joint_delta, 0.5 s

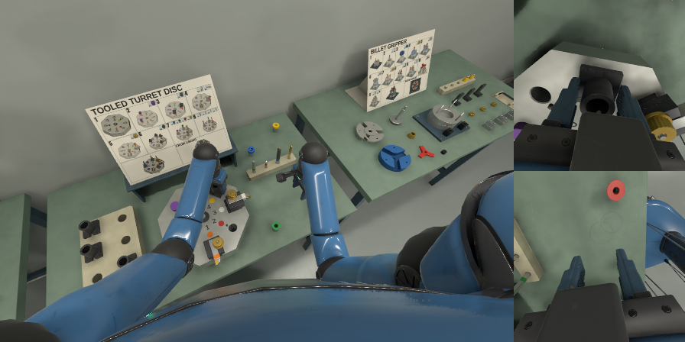R joints 5 2 110 0 -112 71, 437 -244 972, 0 0 -100, -97 -24 0, 46. L joints -19 22 72 0 -94 -13, 543 60 910, 0 0 -100, -52 -85 0, 53. Torso joints 807. Base. Head -11 58. Camera 97 -13 1718, 52 -10 -85, -20 -98 0

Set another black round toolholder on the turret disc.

L501499554500448499499 B500500500 E501500
